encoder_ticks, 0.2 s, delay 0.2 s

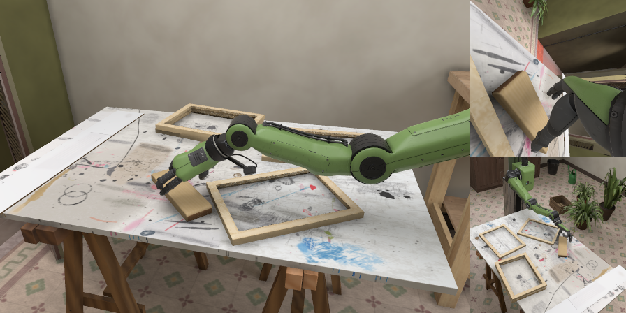R joints 61 -5 43 -51 -58, 817 -120 55, 48 -44 -76, 68 73 0, 96, tips 15 -9 124, 24 103 125, 7 103 126, -10 40 66. Torso joints 529. Camera 488 610 546, 22 -86 -47, -97 -25 0
2738,1989,2540,1466,1387,96,15,-9,124,24,103,125,7,103,126,-10,40,66,529

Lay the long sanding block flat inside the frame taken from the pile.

2731,1990,2484,1529,1386,96,15,-9,124,24,103,125,7,103,125,-10,40,66,529
